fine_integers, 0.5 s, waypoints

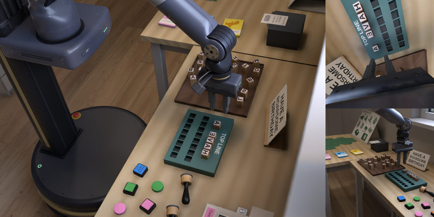R 641 -107 77, 1 0 -100, -100 8 -1, 28. Base. Camera 850 -839 869, -33 62 -72, 92 37 -10
64136,-10744,7715,-21198,23045,-119,2780,0,0,0

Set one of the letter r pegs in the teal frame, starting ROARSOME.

62696,7580,7662,-15132,27424,25,2780,-8,2,-2
